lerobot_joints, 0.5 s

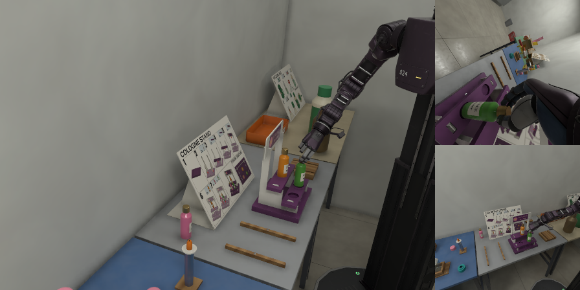R joints -12 41 -30 118 3 -45 -5, 364 -172 183, 32 -30 -90, 69 73 1, 17, tips 13 24 104, 20 52 105, 5 55 105, -9 36 47, -18 35 43. Torso joints 909. Base. Camera 1143 901 816, -33 -84 -42, -94 35 4
{"j1.pos": -12.0, "j2.pos": 40.6, "j3.pos": -30.0, "j4.pos": 118.2, "j5.pos": 3.2, "j6.pos": -45.5, "j7.pos": -4.7, "grip.pos": 21, "thumb_x.pos": 12.5, "thumb_y.pos": 23.9, "thumb_z.pos": 104.4, "index_x.pos": 19.8, "index_y.pos": 52.1, "index_z.pos": 105.2, "middle_x.pos": 5.2, "middle_y.pos": 54.6, "middle_z.pos": 104.9, "ring_x.pos": -8.9, "ring_y.pos": 35.7, "ring_z.pos": 47.1, "little_x.pos": -18.3, "little_y.pos": 34.9, "little_z.pos": 43.1, "t1.pos": 909.2, "forward.pos": 0.0, "left.pos": 0.0, "turn_left.pos": 0.0}

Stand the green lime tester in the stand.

{"j1.pos": -12.2, "j2.pos": 39.6, "j3.pos": -30.3, "j4.pos": 115.7, "j5.pos": 2.2, "j6.pos": -43.3, "j7.pos": -4.8, "grip.pos": 3, "thumb_x.pos": 13.4, "thumb_y.pos": 31.2, "thumb_z.pos": 102.5, "index_x.pos": 18.8, "index_y.pos": 46.4, "index_z.pos": 103.6, "middle_x.pos": 5.1, "middle_y.pos": 51.8, "middle_z.pos": 103.9, "ring_x.pos": -8.6, "ring_y.pos": 35.5, "ring_z.pos": 47.3, "little_x.pos": -17.9, "little_y.pos": 34.9, "little_z.pos": 43.1, "t1.pos": 909.3, "forward.pos": -0.1, "left.pos": 0.1, "turn_left.pos": 0.0}
